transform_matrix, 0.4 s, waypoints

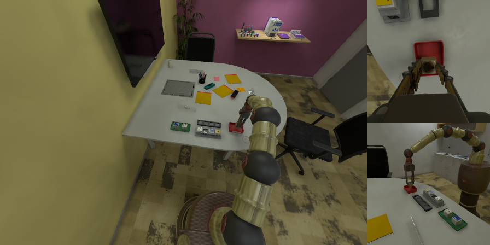R 785 -247 93, 0 0 -100, 99 -11 0, 44. Camera 57 195 984, 61 6 -79, 9 -100 0
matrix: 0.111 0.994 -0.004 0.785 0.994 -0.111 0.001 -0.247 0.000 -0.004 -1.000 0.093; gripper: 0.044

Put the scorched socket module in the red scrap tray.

matrix: 0.111 0.994 -0.003 0.785 0.994 -0.111 0.001 -0.244 0.001 -0.003 -1.000 0.093; gripper: 0.033
